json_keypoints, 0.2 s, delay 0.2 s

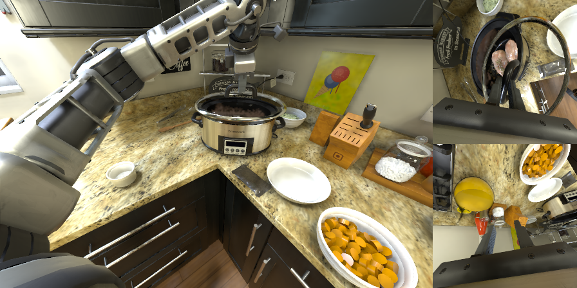R 390 -341 284, 68 20 -71, -27 96 0, 40. L 591 203 298, 46 13 -88, -79 -40 -47, 16. Base. Head 28 36. Camera 119 41 437, 71 38 -59, 47 -88 0
{"right": {"points": [308.7, -364.6, 368.6, 398.2, -370.0, 283.5, 381.9, -312.5, 283.7]}, "left": {"points": [536.0, 187.9, 404.0, 577.1, 195.9, 290.1, 605.0, 210.3, 306.8]}, "base": [0.0, 0.0, 0.000], "head": [0.487, 0.630]}

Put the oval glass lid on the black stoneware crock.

{"right": {"points": [307.6, -363.4, 369.0, 397.3, -368.9, 284.0, 381.0, -311.3, 284.2]}, "left": {"points": [533.2, 189.4, 406.2, 580.6, 200.4, 296.1, 596.8, 208.7, 305.8]}, "base": [27.8, -1.6, -0.073], "head": [0.490, 0.630]}
